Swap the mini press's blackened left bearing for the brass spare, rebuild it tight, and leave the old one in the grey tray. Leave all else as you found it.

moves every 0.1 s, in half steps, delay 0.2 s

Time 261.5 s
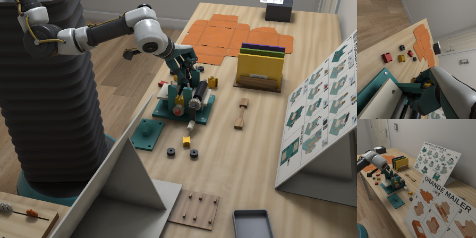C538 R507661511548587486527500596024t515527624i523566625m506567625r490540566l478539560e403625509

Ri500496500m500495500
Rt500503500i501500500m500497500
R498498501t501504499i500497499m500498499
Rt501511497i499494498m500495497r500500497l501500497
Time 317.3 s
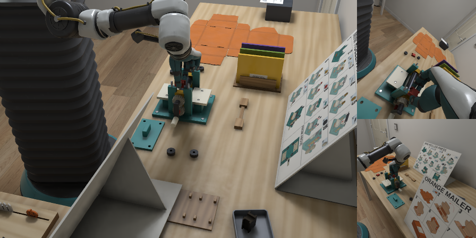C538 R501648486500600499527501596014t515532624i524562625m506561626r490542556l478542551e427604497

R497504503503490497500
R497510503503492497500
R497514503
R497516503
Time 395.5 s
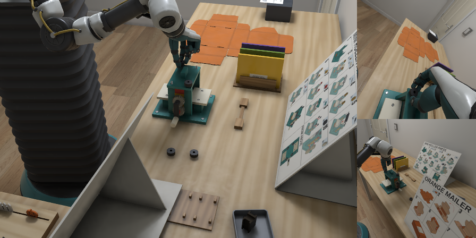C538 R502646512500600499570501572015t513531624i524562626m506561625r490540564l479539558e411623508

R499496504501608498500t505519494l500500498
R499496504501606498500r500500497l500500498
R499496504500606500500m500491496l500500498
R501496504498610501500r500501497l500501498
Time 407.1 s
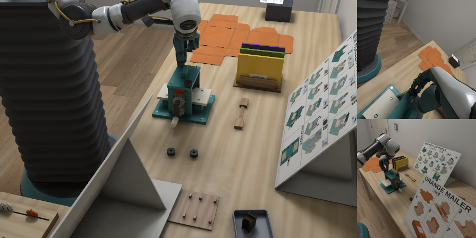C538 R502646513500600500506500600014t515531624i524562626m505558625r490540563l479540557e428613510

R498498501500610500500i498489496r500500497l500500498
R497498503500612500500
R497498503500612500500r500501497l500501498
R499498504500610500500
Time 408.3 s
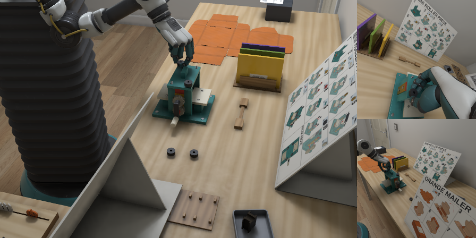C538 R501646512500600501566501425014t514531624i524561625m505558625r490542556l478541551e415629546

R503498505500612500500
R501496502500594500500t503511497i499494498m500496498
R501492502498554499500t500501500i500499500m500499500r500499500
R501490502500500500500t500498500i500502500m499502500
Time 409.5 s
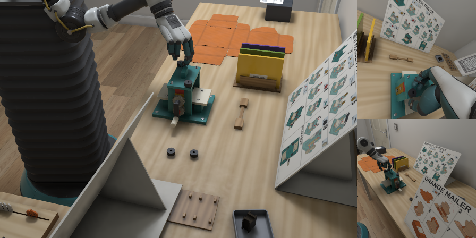C538 R501645513499600500578500437031t515524624i524569626m506570625r490541562l479539557e411631541

R499496504502396499500m500498500r500500502
R497496503502398501500
R498496501502394501500
R498496501502390501500t500505500i500494500m500495500
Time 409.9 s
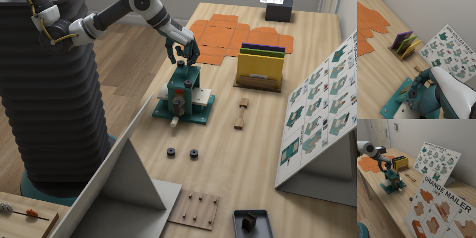C538 R502646513500600499599500511031t515524624i524569626m506570626r490540566l478539559e407629518

R500496500502388501500m500495500
R500496500504390501500t500505500i500494500m500495500
R499494502504388501500t500505500i500494500m500495500
R498496501502396501500t500502500i500494500m500495500
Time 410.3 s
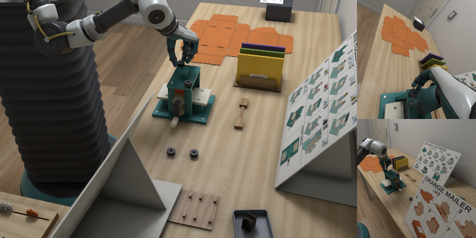C538 R502646513501600498560501580022t515528624i524564626m506565625r490540566l478539559e417619507

R497498503501436502500t500499500i500499500m500495500
R497500503499484502500m500494500
R496500499499544502500i499500499m500497500
R496500499500590500500t501510497i499493498m500498498r500500499
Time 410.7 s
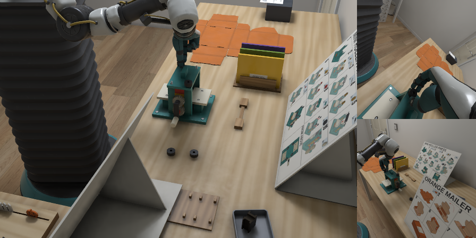C538 R502646513501600500505500600018t515528625i524562626m506560626r490540566l478539559e429612511

R494498498500610500500t502517495i499490497m500495496r500500497l501500497
R496498501500614500500t502521493i498488496m499491495
R497498503500612500500t503519494i498488496m499489495r500500497
R499496504500610500500t504518495r500500497l501500498
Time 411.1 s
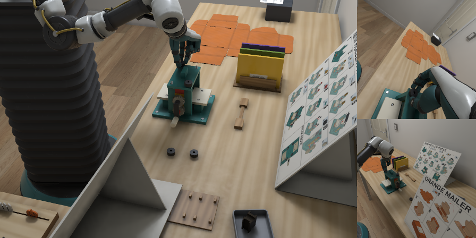C538 R502646513500600499564500577015t514531624i525561626m507561625r490540564l479539558e412622507

R499496504500608500500i498488496m500490496l501500498
R499496504498608499500r500500497l500500498
R499496504498606499500m500491496r500500497l500500498
R499496504498606499500
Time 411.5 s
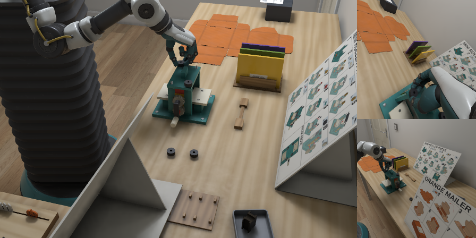C538 R502646512500600500600500507015t514530624i525560625m506559625r490540561l479539555e407631524

R499496504498610499500r500501497l500501498
R498496506499612502500
R500496506499612502500
R501496504498612501500t505519494r499501499l500501499
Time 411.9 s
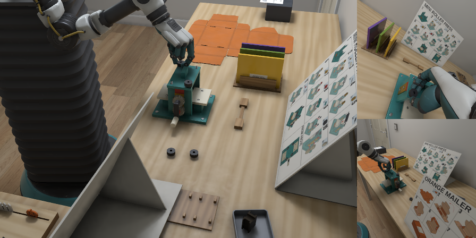C538 R501646512500600501574501433015t514530624i525560625m507559625r490541558l479540553e413630545

R499498504498614501500
R498500501500612500500t509517496i498492498m498491496
R499494502500578500500t502507498i499496499m500497499
R501490502500534500500t497499500i500500499m502502501r501499500l500499501
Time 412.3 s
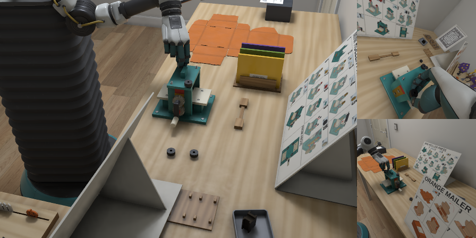C538 R501646513499600500501500400015t512530624i525559625m507560626r490542556l478541551e428621550

R501490502500476500500t497497499i500502499m501504500
R501492504502422501500t498496500i500504500m502505500
R497494503502394501500t502493500i500509500m500509499r500499502l501499502
R496496501501390498500t503496500i499508500m499508499r499501505l501499504
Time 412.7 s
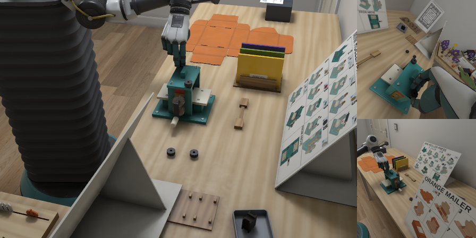C538 R502646513499600500494500400020t510528624i525561625m508564626r491541557l478540552e426622550

R499496502499390498500t504499500i499505500m499509499r499500505l500499503
R504500501501386498500m499510501l500500502
R504502499502390501500t502501500r500500502l500500502
R502498501500392500500m499498500r500500502
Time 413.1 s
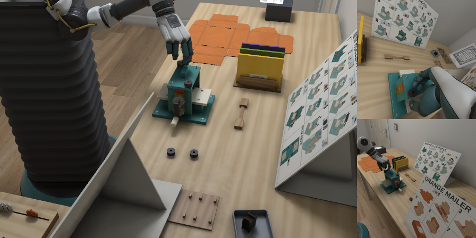C538 R501645513499600500569500428032t513523624i524569625m507572625r490541561l478539556e412631543

R499496504501394498500m500496500r500500502
R496496505502398499500r500500502l501500502
R497496503502396501500r500500502
R498496501502392501500r500500502
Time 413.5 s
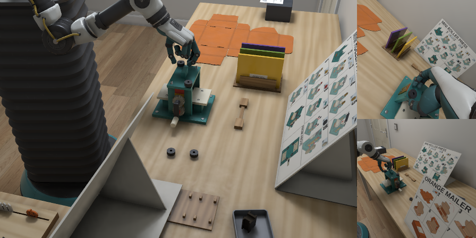C538 R502646513500600499600500500031t515524624i524570625m506571625r490541564l478539557e407630522

R500496500504388501500t500504500i500495500m500496500l500500501
R500496500503390503500
R499496502502390501500t500504500i500495500m500496500
R499496502502390501500t500504500i500495500m500496500
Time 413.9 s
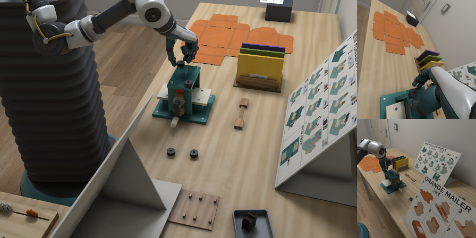C538 R502646513500600499569501572027t515526624i524567625m506568625r490541566l479539559e415620507

R498496501502410501500i500495500m500496500
R497498503502452501500t500504500i500495500m500496500
R496500501499482502500t500499500i500500499m500496501
R496500501499496502500m500496501
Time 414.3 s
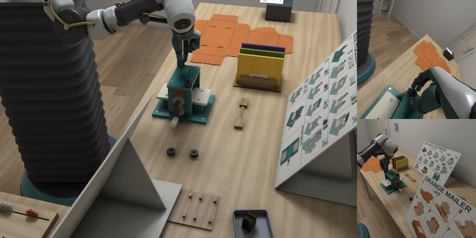C538 R502646513501600500506500600019t515529624i524562626m506563625r490541566l479539560e430612511

Rm500495500
Rt501508498i499495499m500498498
Rt502515497i499492499m500495497r500500497l500500497
R498498499500526500500t502520494i499489497m500493495l501500497
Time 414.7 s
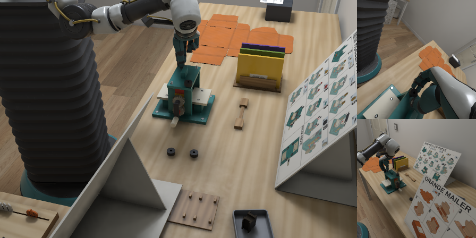C538 R502646513500600500502500600019t515528624i524563625m506560626r490541566l479539560e430611511

R498498501500570500500t501513497i499493498m500495498r500500497
R496498501498600499500i498492498m499494498r500500497l501501497
R496496501498610499500t503514496i498492498m499493498
R498498501501612498500t504516495i498490497m499492496r500500497
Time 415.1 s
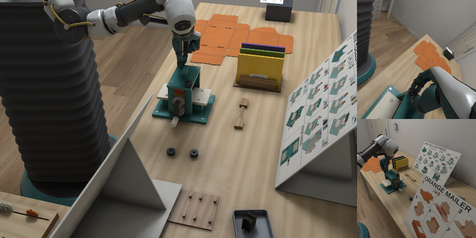C538 R502646513500600500535501594015t514531624i524561625m507560625r490540563l479539557e419618507

R499498504501612498500t504516495i498489496m500491496r500501497l500500498
R499498504500612500500l500500498
R499498504498606499500t503517495r500501497l500500498
R499496504498604499500
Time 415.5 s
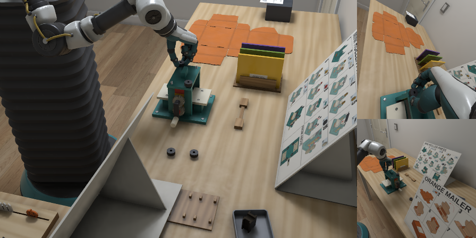C538 R502646513500600500593500537015t514531624i524561625m506560625r490541559l479540554e407628515

R499496504498606499500
R499498504498610499500t504518494m500493497r500501499l500501499
R499498504498612501500
R499496504498612501500
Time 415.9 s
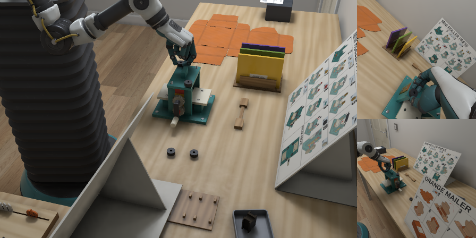C538 R501646513500600501592500461015t514531624i524561625m506560625r490542557l479540552e409632538

R501496504498612501500
R501496502498612501500
R498498499500612500500t509517495r499501499l500501500
R499496502501600498500t505511497i499494498m499495498r500501499
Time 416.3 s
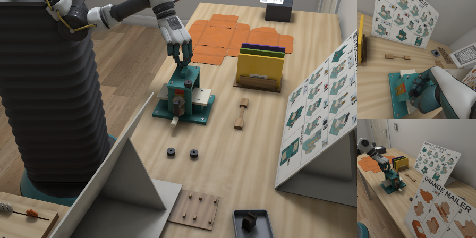C538 R502646513499600500534500406015t510531624i523561625m508561626r490542556l478541551e421625550

R499492502500562500500t499503499i500498499m501500500r500499500l500499500
R501488502500512500500t497499500i500501500m501503501r500499500l500499500
R501490502502450501500t498497500i500503500m501505501
R499492504502406501500t500494500i500507500m501509500r500500501l501500501
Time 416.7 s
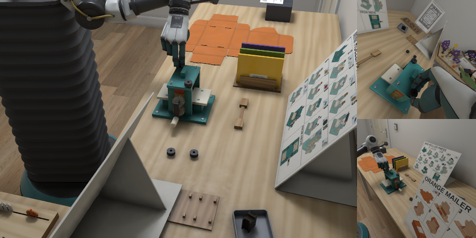C538 R501646513500600500476500403017t511530624i524561625m507562626r490542556l478541551e431619550

R495496503500390500500t502494500i500507500m500508499r500498503l500500503
R496496501499390498500t503497500m499504499r500499506l501499503
R502498501501388498500t503500500l501499506
R506502502500386500500t503501500m500505501r500500503
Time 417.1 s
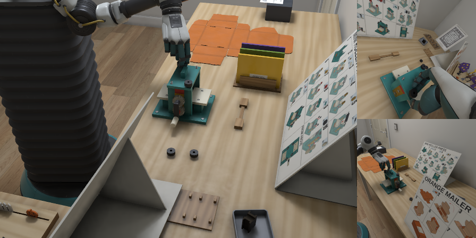C538 R501645513499600500541500409028t511524624i524568625m507566624r490541558l478541553e417628548

R504500501500390500500r500500502l500499504
R499498502502394501500m499500500r500500502l500500502
R497496503502394501500m500498500r500500502
R497496503502396499500r500500502
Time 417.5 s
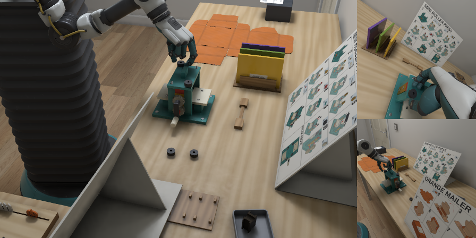C538 R502646512499600499595500468031t515525624i524569625m507571625r490540563l479539558e408632531

R497498503504396499500r500500502
R499496504504392501500t500504500i500496500m500496500
R499496502502388501500m500495500
R500496500502388501500t500504500i500496500m500495500
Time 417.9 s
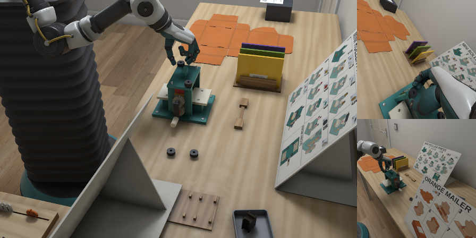C538 R501646513500600499589501545030t515525624i524569625m507569625r490540566l479539559e409625510

R500496500502388501500t500504500i500496500m500495500
R499494502502394501500i500496500m500495500
R497496503502424501500t500501500i500495500m499500500
R497500503501470502500t500502499i500499499m500499499
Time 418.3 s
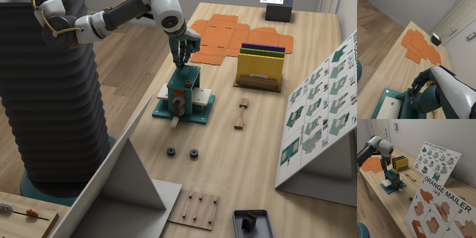C538 R502646512501600499527501596019t515529624i524564625m507563625r490540566l479540559e426614509

R496502501499532502500t501509497i499496498m500497498r500500498l500500499
R496500501500584500500t501517495i499494498m500493497r500500497l500500497
R496498501500608500500t502518495i499492498m499493497l501500497
R497498503500612500500t503516495m499493497r500500497
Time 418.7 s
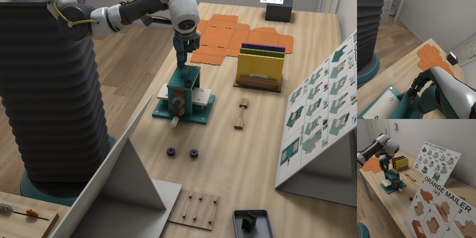C538 R502646513500600499524501597016t514531624i524563625m506561624r490541565l479540559e422616508

R498498506500614500500t504515495i498491497m500492497r500500497l501501498
R498498506501614498500l500500498
R500498506499610498500r500500497l500500498
R501498504498604499500t505516495l500500498
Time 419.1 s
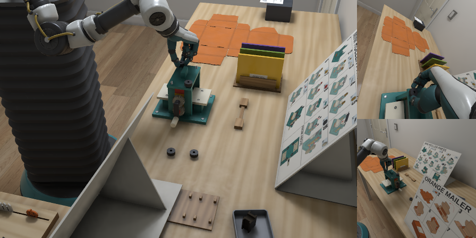C538 R501646512499600499582501558015t513532623i524563625m506561624r490540562l479540556e410624509

R501498504500606500500
R501498504500608500500i499493498r500501498l500501498
R501496504498610499500
R501496504498610499500
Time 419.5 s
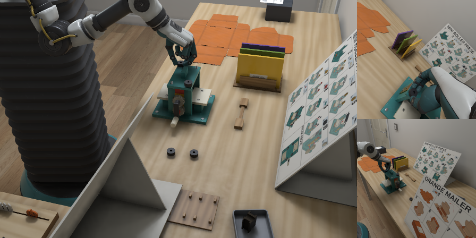C538 R501646512499600501596501472015t514531624i523562625m507560624r490540559l479540553e409632535

R501498504498614499500r499501498l500501499
R503498505498614501500
R501498502498614501500
R502500501500614500500t508515496r500501499
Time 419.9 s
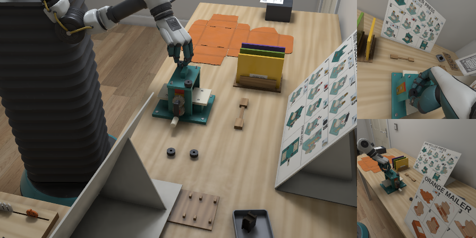C538 R501646513500600501545501411015t511532623i524562625m508562625r490542557l478541552e419627549

R502494501500586500500t503508498i499497499m500496499r500501500
R502490501498544499500t498500500i500501500m501501501r500500501
R502490501500488500500t498498500i500502500m501503501r500499500
R501492502500434500500t499497500i500504500m501505500
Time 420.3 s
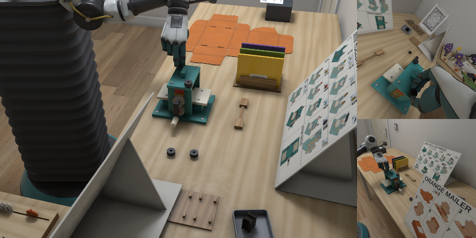C538 R501646513499600500478500402016t513531624i523562625m507561625r490542556l478542551e431619550

R498494501501402498500t501495499i500506500m500508499r500499502l500499502
R495494503501394498500t503495500m499507499r500498503l501498503
R498496501498392499500t503497500m499505500r500499506l501498506
R504498501501390498500t502499501l500500504
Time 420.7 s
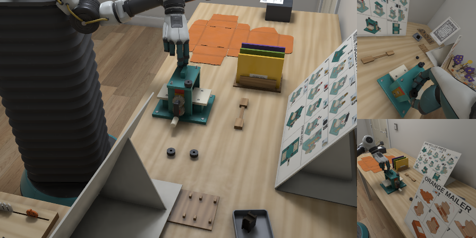C538 R501646513499600501528501404025t512527623i524567625m507566624r490541557l478541552e419627549

R504504501500390500500t501500501m500504502r500500503l500500502
R502500501500392500500r500500502l500500502
R499496502502394501500t501500500m500499500r500500502
R497494503502394499500r500500502
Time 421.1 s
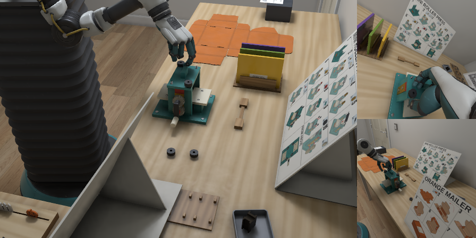C538 R502646513499600499589500454031t514525624i524569625m506571626r490540563l478540557e409632535

R497496503502394499500r500500502l500500501
R497498503502392501500m500499500
R499496502502394501500t500505500i500496500m500495500l501499501
R500496500502392501500m500495500
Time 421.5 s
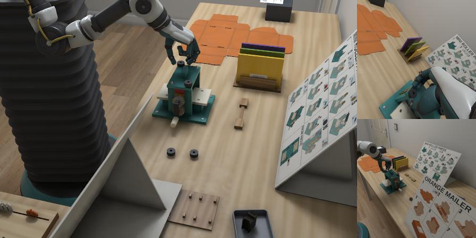C538 R502646513500600498595500532030t515525624i524569625m507570625r490540565l478540559e408627513

R500496500504392501500m500495500
R499494502503392503500t500504500i500496500m500495500
R498496501502414501500t500499500m500495500
R497500503502452501500i500496501m500495500
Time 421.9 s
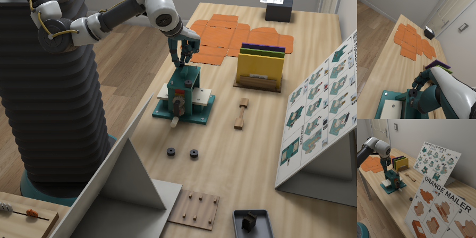C538 R502646513501600499543501590021t515529624i524565625m507565625r490540566l479539559e422616508

Ri500501500m500494500
R496498501t501508498i500499499m500498499
R496498499500500500500t501515496i499496498m499497498r500500497l500500498
Rt502520494i499492498m499494496
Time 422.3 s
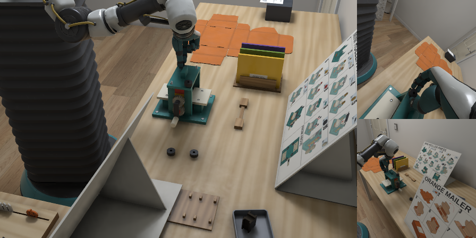C538 R502646513501600500513500599019t515528624i524563625m507560626r490540566l479539559e427613510

Ri499492498m499492496r500500497l501500497
R499496504499522502500m500491496r500500497l501501497
R499496504499560502500t502511497i499494498m500494497r500500497
R497498503498588499500m500495498r500500497l500500498
